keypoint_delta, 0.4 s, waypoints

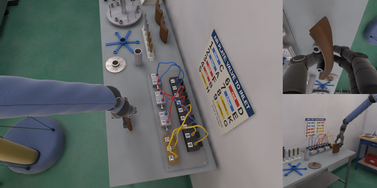R -108 908 368, -5 96 29, -99 -1 -15, 11, tips 0 -17 175, 15 16 178, -15 16 177. Base. Camera 1041, -1 88 47, 100 1 0

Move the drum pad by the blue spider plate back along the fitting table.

R501522497491500498511500501t500520491i500483493m500484493 B500500500
